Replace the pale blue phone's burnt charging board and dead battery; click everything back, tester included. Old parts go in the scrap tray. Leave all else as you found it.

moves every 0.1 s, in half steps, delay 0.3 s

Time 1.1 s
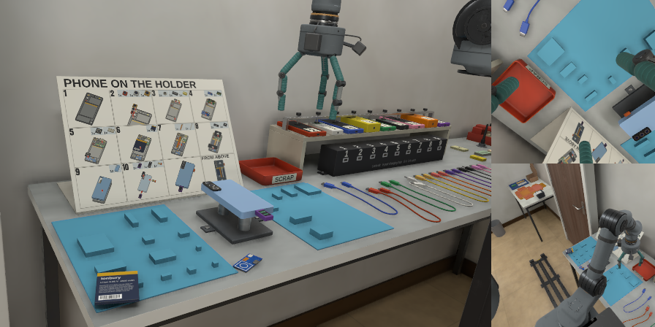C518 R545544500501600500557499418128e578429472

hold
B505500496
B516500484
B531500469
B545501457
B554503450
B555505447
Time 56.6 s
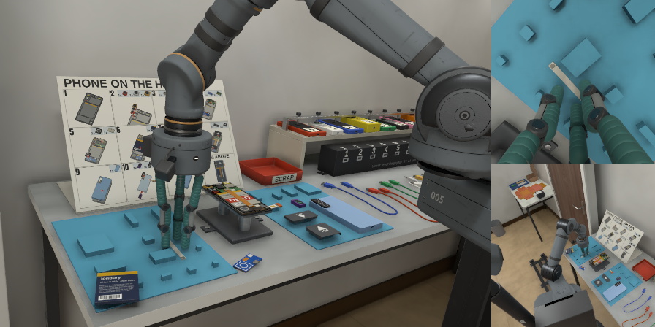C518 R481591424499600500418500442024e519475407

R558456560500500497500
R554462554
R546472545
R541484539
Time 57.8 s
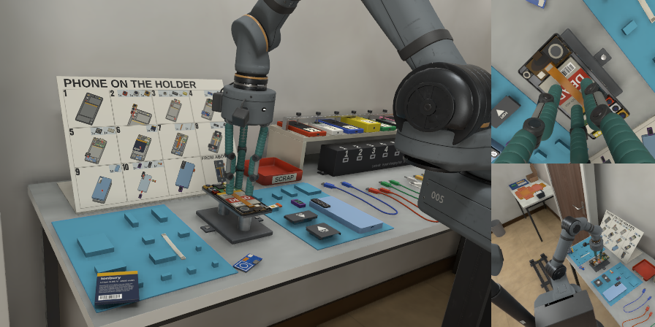C518 R508576452500600500418500443029e538461421

R500512500
R500522503e495518504
R500522503499500502500e498516506
R500516500
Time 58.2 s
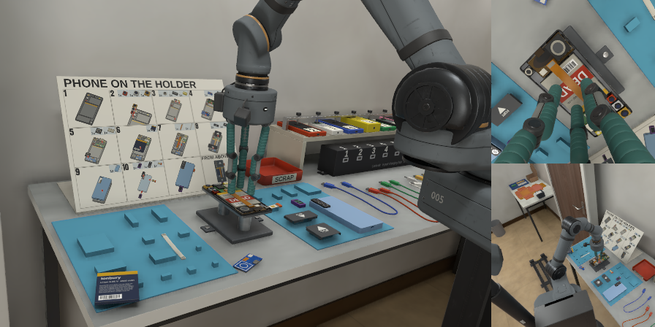C518 R508577452500600500418500443029e537462421

hold
R500510500500500500483
hold
hold
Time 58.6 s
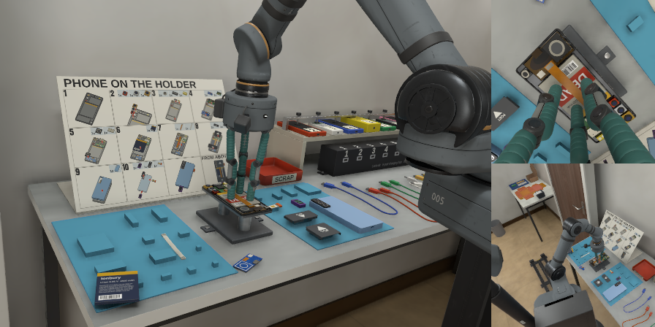C518 R508579452500600500418499443029e537464422

hold
R496510502
hold
hold
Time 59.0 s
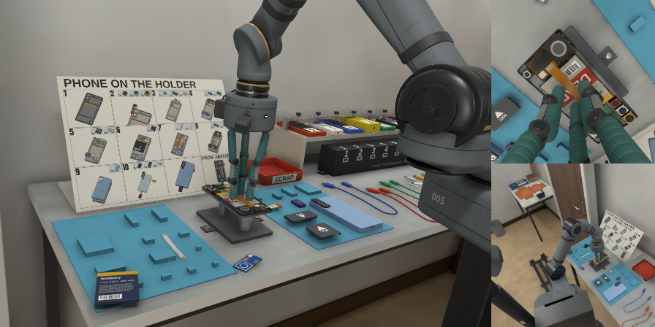C518 R508579452500600499418500443021e537464422

hold
R502508504
R505506506
R507502508
R505500506
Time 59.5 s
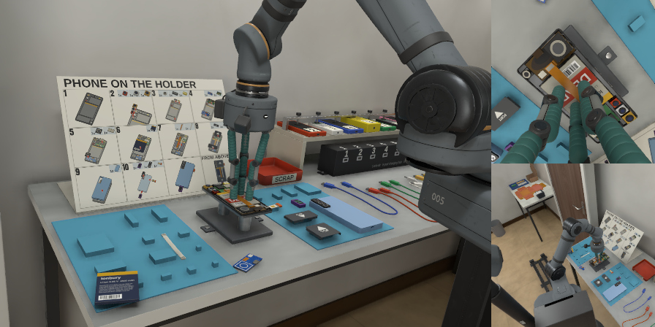C518 R508579452500600499418499443020e537464422

R503496502
R503490500
R501486498
R500486500
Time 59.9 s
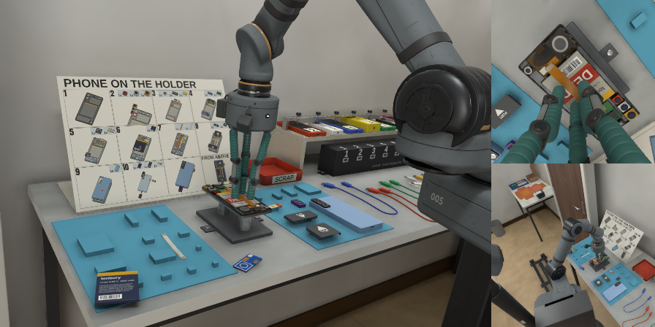C518 R509579453499600499418499443020e538463423

R499490502
hold
hold
hold
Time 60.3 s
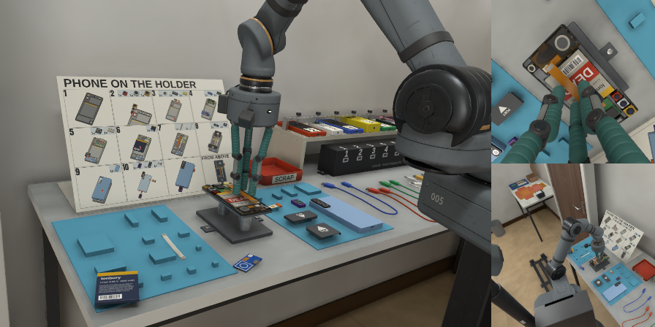C518 R509576453499600500418499443020e539462422

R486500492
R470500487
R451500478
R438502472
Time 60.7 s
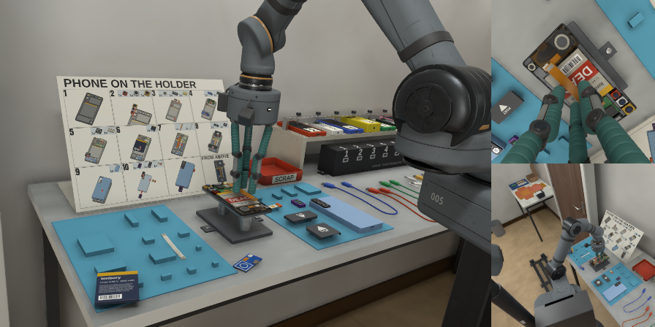C518 R508576453499600499418499443020e538462421

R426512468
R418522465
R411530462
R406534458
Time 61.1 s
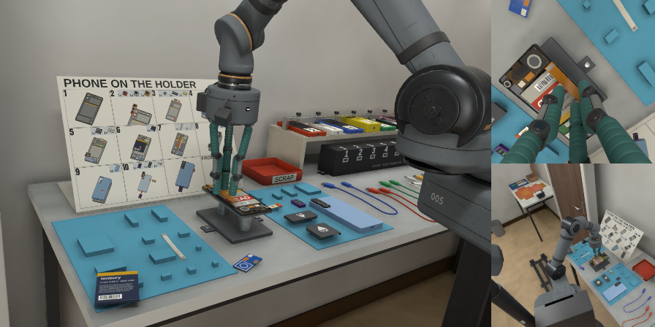C518 R493578446500600500418500443021e531466419

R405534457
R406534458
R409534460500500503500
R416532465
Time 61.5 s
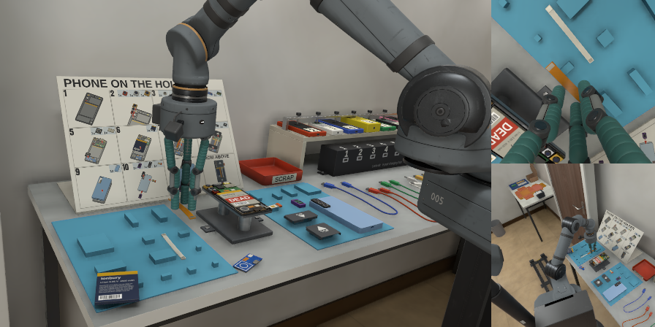C518 R473585436501600500418501443021e517476415

R437524474
R459516484
R482506494
hold
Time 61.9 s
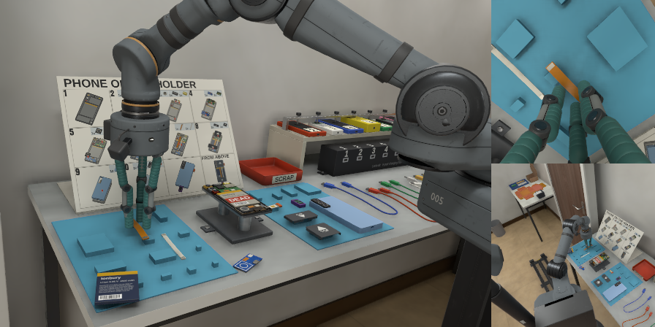C518 R458591429501600500418501443020e506488412

hold
hold
R499508502
R499514504501498498500
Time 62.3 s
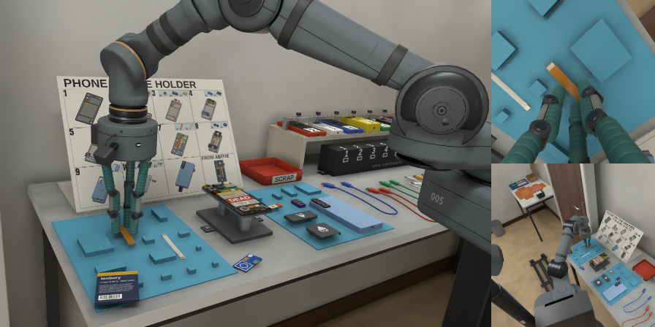C518 R456591429500600500418500443020e505489412

R499514504
R499512504
hold
R500502500499500502510
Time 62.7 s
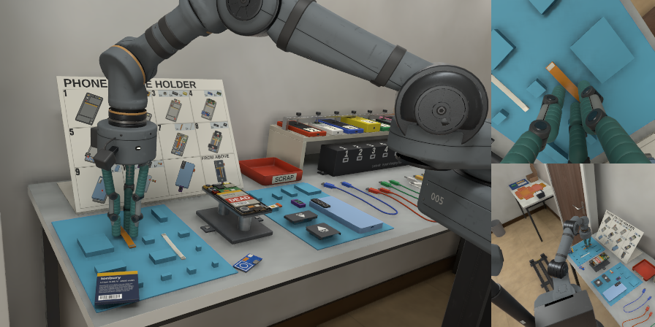C518 R456594429500600500418501442020e505491413

R500500500500500500508
R500500500
hold
hold
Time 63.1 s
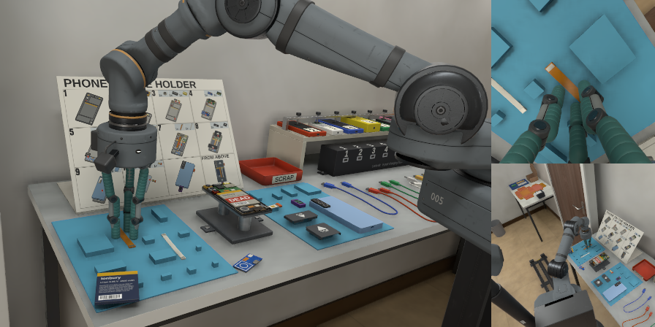C518 R456595429500600500418500442027e504492413

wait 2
R503486500500498500500
R510472503500492500500
R532464514500472500500
R554464524500452500540
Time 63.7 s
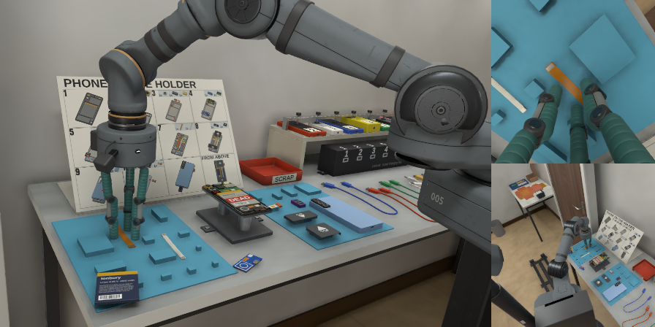C518 R456594429500600500419501442028e505491413

R570464531500440500540
R574466532498434499540
R576468533500432497540
R576470533500434497538
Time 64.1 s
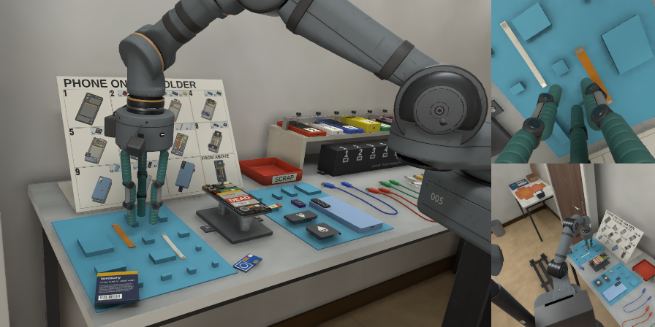C518 R466586434499600501441500419036e512479415

R576472533501436498500
R571476532501438498500
R570484531501438496500
R571492532501438496500
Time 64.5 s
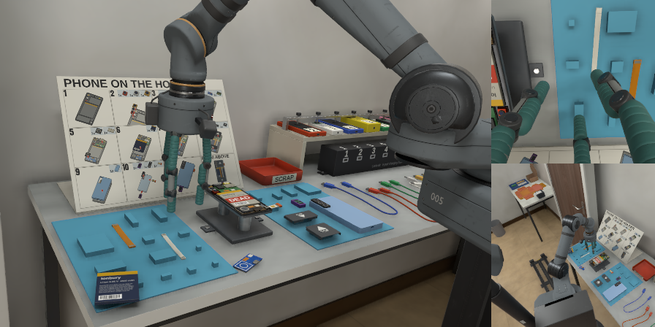C518 R483579441499600500488500401071e523467418

R573498533500436497500
R570500531500440497500e534484518
R551500522501456498500e524492511
R531502512501472498500e514496505
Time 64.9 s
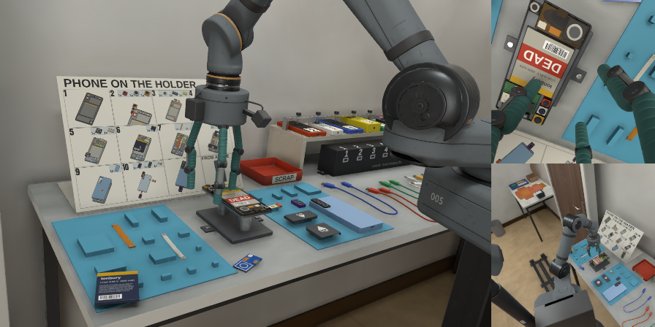C518 R501576450500600500540500409082e532461423

R512502507500486497500
hold
R500500500
hold
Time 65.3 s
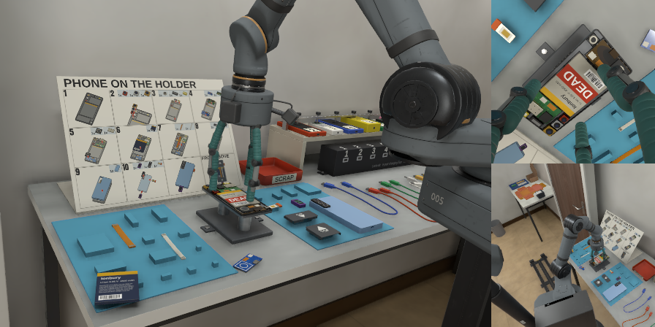C518 R506577452500600500557500418082e536460425

R500500500
R500508500
R500514500
R501516498
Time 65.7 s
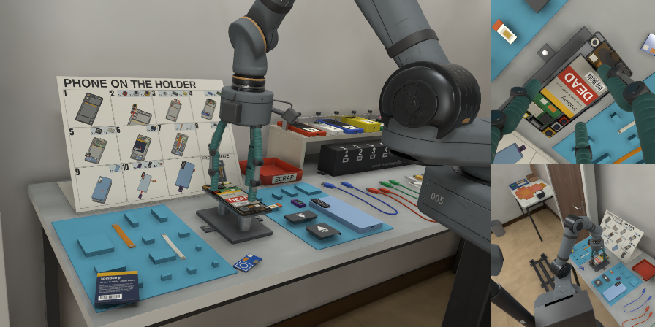C518 R506577452501600500557500418082e536460425

R501514498
hold
hold
R500502500500500500481
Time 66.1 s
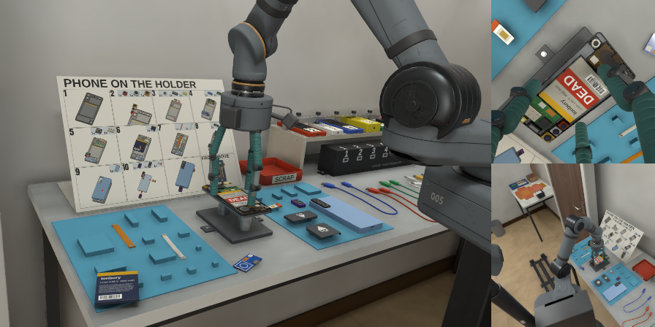C518 R507580452501600500557499418082e534461426

hold
hold
hold
hold
hold
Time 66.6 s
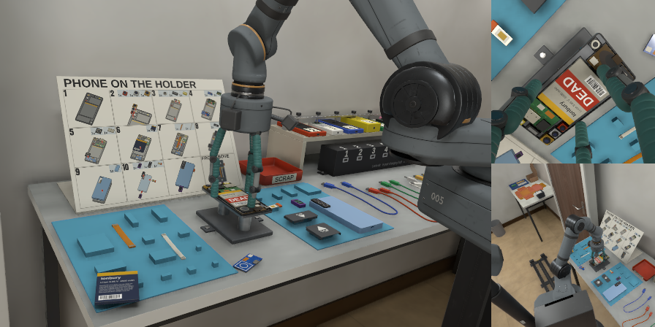C518 R507580451501600499556498417075e534461426

hold
R496502505502498501490
hold
hold
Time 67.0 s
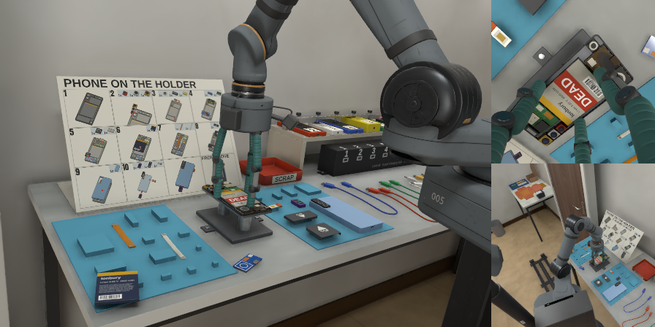C518 R507580451501600499557498418070e534461426

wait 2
R498502503
R500500500
R500492500
R502486501502500501500
R502480507
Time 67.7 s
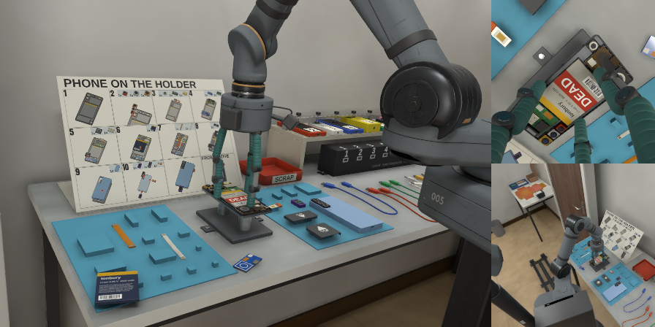C518 R507580451501600499557498418070e534461426

R507480518
R518488542
R530498569
R538502588
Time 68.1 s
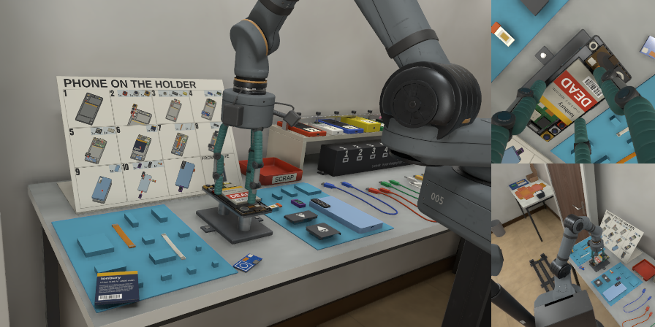C518 R508576453500600500557500418070e537459425

R542504596
R543506599
R543510599
R544510600
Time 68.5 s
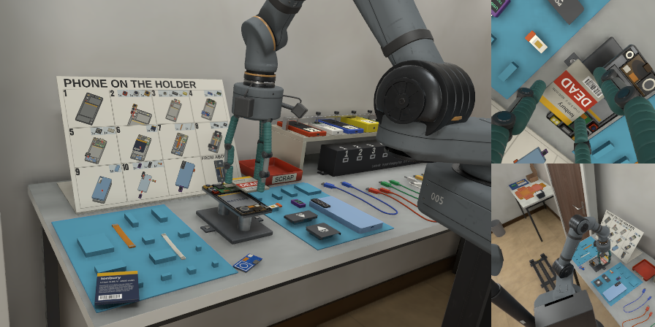C518 R514576468500600499557499418070e540461438

R544510600
R543510599
R541510600
R533510601504500501500
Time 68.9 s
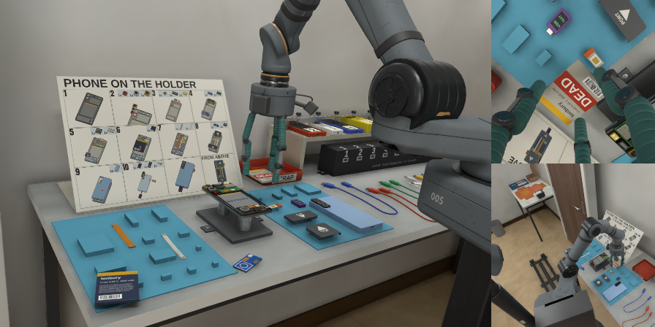C518 R523578490501600499557499418070e545465454

R522510606
R501510604
R482510602
R470510598502500501500
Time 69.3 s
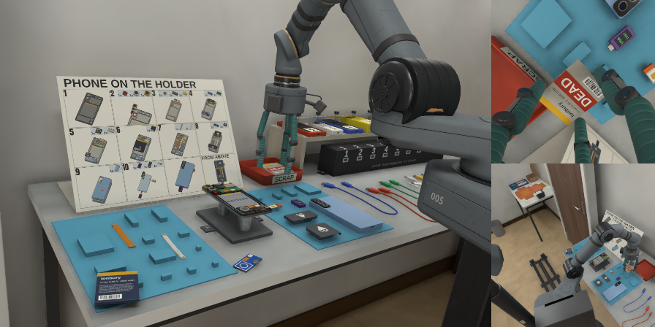C518 R531580515501600500557499418070e549473471

R466508590
R472506566
R481504541
R491502518
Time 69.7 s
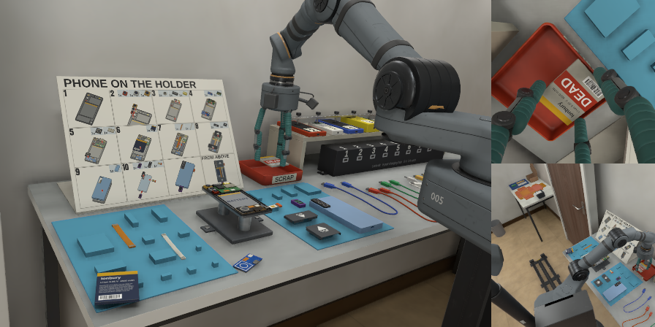C518 R526582537501600499557499418070e548488487

hold
hold
R498498499
R500500500
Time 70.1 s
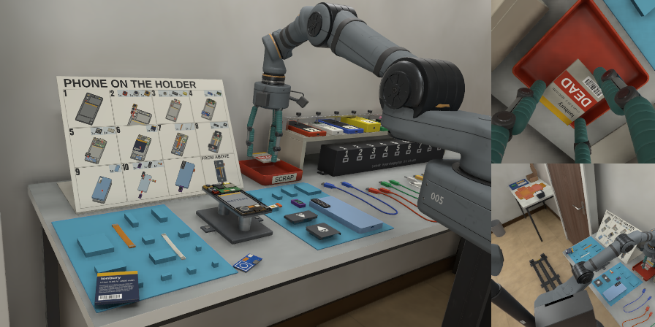C518 R524583542500600500557500418070e548494491

R500512500
R503526500
R501540498
R501544498
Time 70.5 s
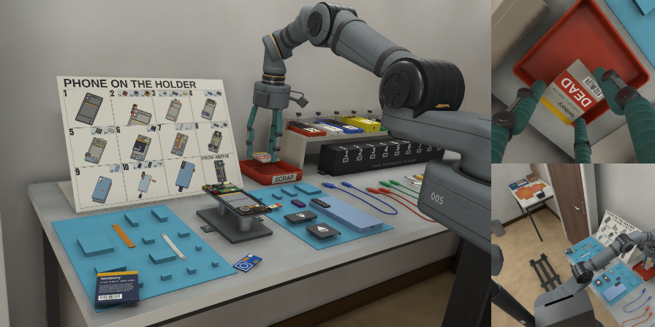C518 R524584542500600500557500418070e548494491

R500536500
R500522500
R500510500
R500502500500502500510
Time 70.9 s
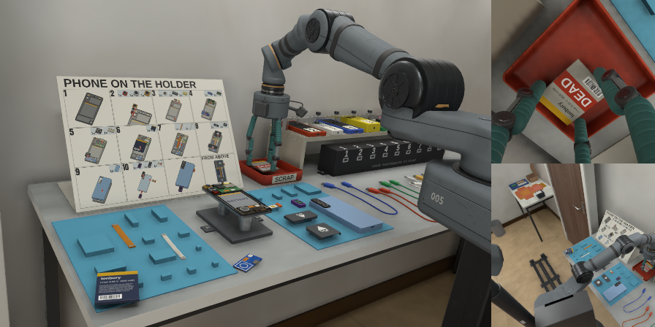C518 R524592542500600500557500418070e548498492

R500502500500502500505
hold
hold
hold
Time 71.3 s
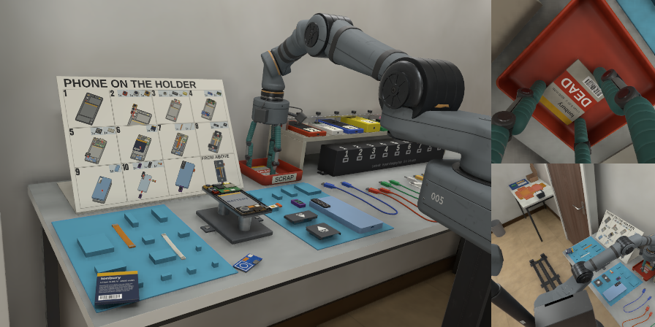C518 R524594542500600500556500417075e547499492

hold
R500490500
R501478496500500500463
R506472482500506500500
R510470467500514500500
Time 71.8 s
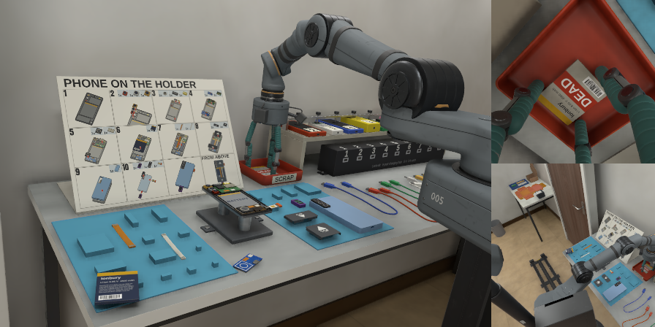C518 R524594542500600500556500417075e548499492

R515470458500518500500
R518472453500520500500
R519480449498522499500
R521488440498524499500
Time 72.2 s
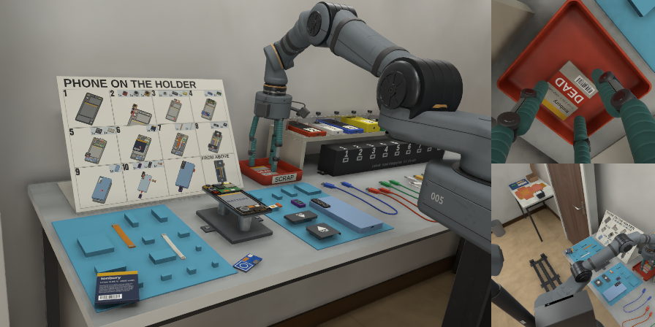C518 R526588537500600501550501414055e548489486

R521492423498532499500e501458440
R518490405498540499500e498456428
R501488397498542499500
R483488398498544499500
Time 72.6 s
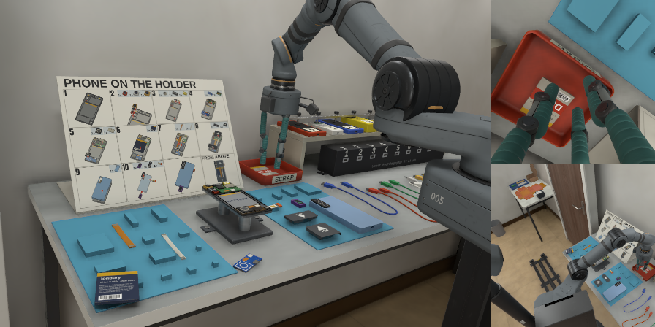C518 R531584522499600501530501405038e549478475

R473490398498544499500
R467490399498542499500
R465488398497542500500
R466488400497542500500
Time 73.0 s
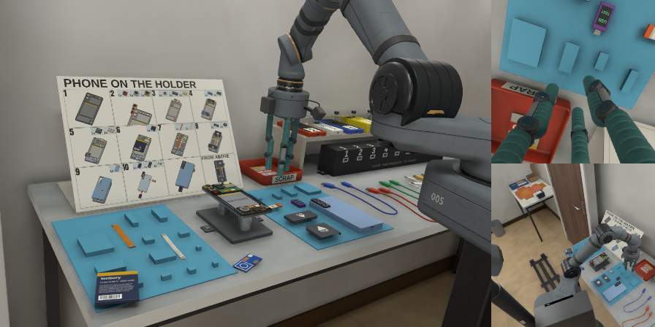C518 R530581502499600501501501400038e547469457

R466490400498542499500
R465490398498542499500
R465492398497542500500
R466492400497542500500
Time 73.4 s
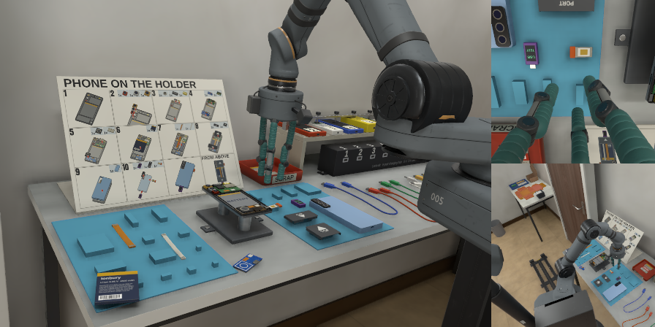C518 R522578477499600501466501406038e543463440

R466494400497544500500
R466496400498542499500
R468496407498540499500
R471496417499536502500
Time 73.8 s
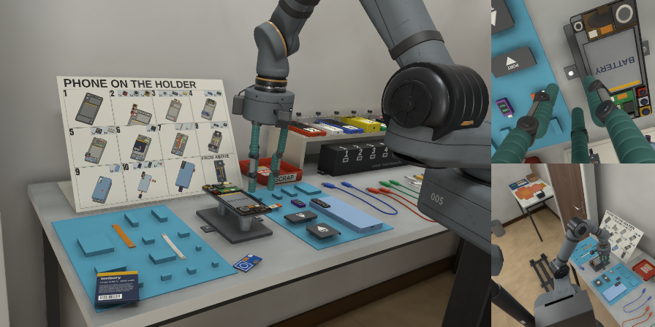C518 R515577455500600500437500422038e541460424

R480498441499526502500
R490500464499516502500
R495500484
hold
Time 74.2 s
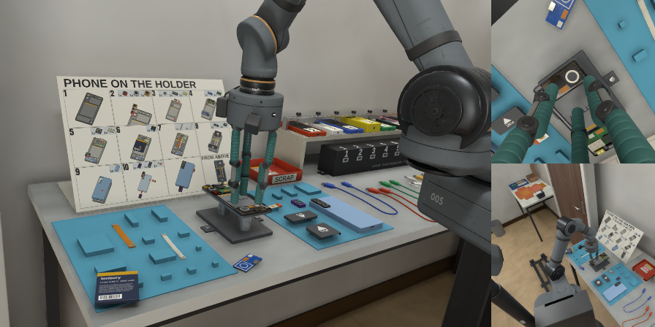C518 R509576437500600501420500441038e539459411

hold
hold
R500508503498500499500
R500516503
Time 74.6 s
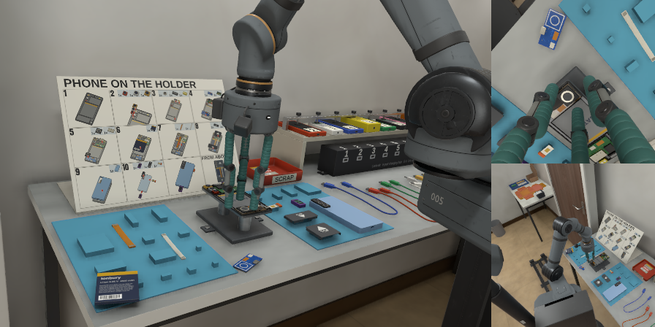C518 R508576435499600500418500443038e539458410

R500518503
R499514502
R500506500
R500502500
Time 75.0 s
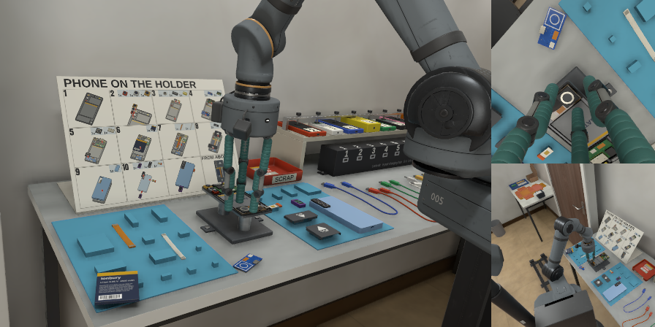C518 R508579436500600500418500443038e538460411

hold
hold
R500500500500500500489
hold
hold
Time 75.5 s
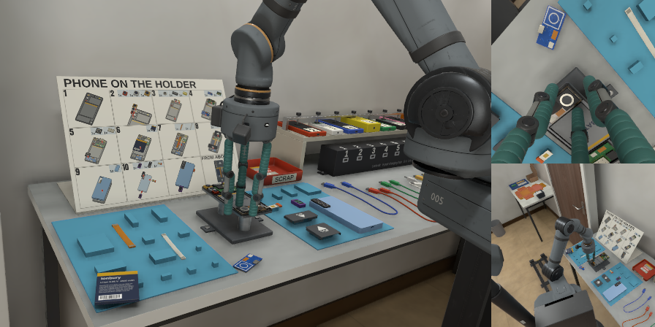C518 R508580436500600500418500443038e537460412

hold
hold
hold
R500500500500500500504
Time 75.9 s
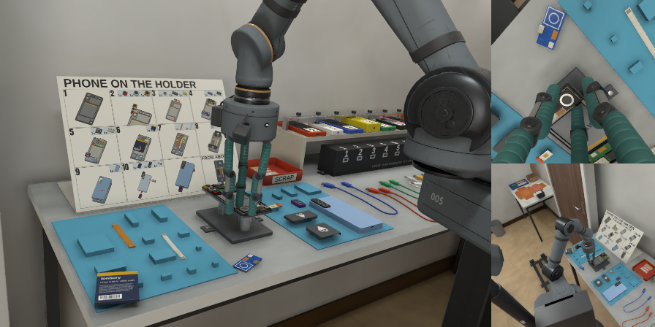C518 R508580436500600500418500443033e537460412

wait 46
R500500500500500500510
R500500500500500500505
hold
hold
hold
hold
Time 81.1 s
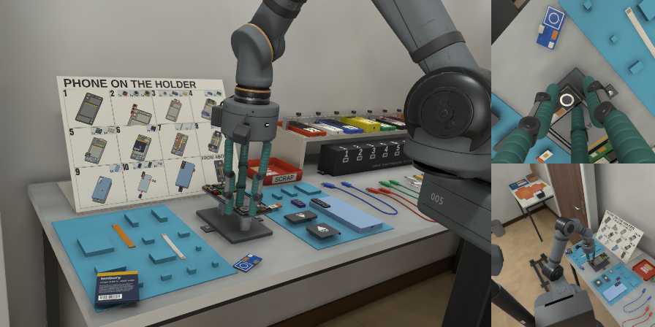C518 R508580436500600500418500443038e537460412

R500498500
hold
hold
R500500500500500500489
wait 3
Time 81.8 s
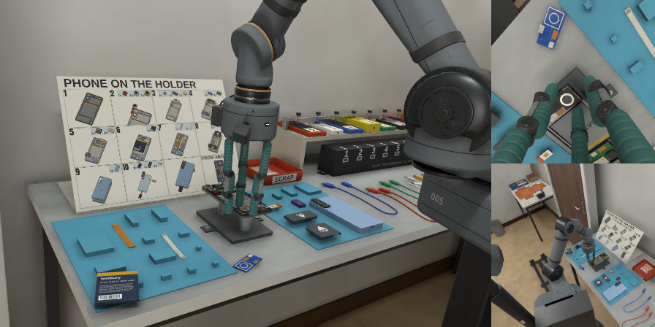C518 R508579436500600500418500443038e538460412

hold
hold
R500500500500500500491
R500498500
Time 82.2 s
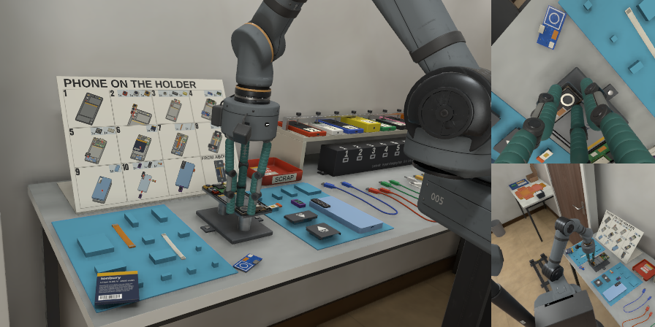C518 R508579436500600500418500443029e538460412

hold
hold
hold
hold
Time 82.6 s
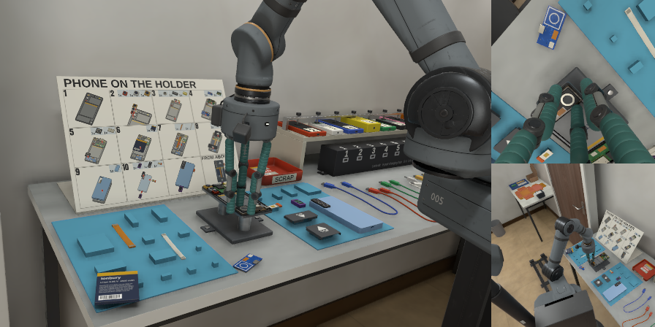C518 R508579436500600500418500443028e538460412

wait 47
R498494499
R497488500
R493488502
R484492505498500499508
R461498511
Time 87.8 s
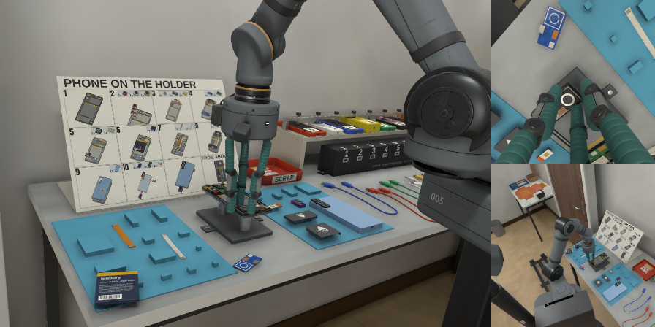C518 R508578436500600500418500443028e538460411

R445504513500500500500
R447508512
R456514511
R451528515
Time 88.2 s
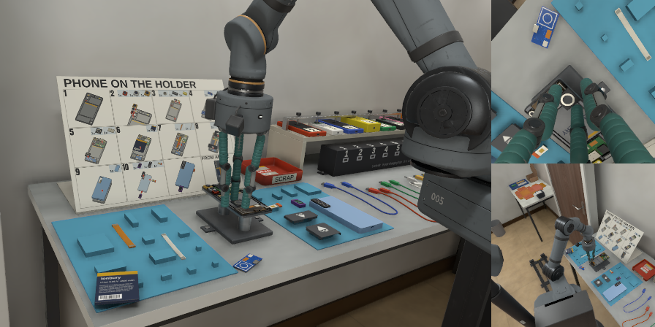C518 R502577437501600499418500443029e534462413

R437542517
R427552519
R428552518
R446538514
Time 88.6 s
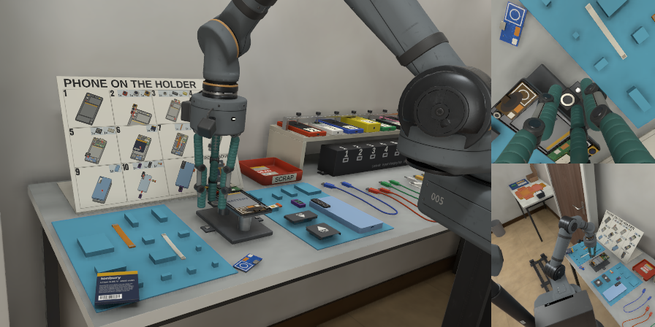C518 R491582440501600499418500443029e525470417

R468522508502500504500
R485510503
hold
hold
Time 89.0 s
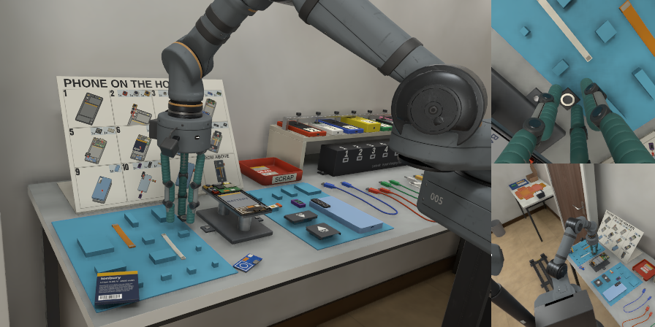C518 R477592443501600500418500443029e516480421

hold
R502504501
R502510501
R502514501
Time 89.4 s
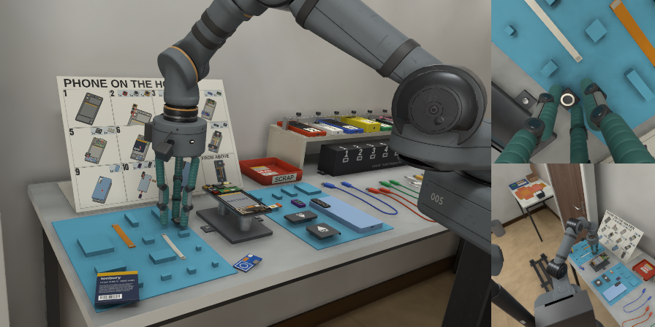C518 R476592443500600500418500443029e515480421

R502512501
hold
R501502498500500500510
R500502500500500500508
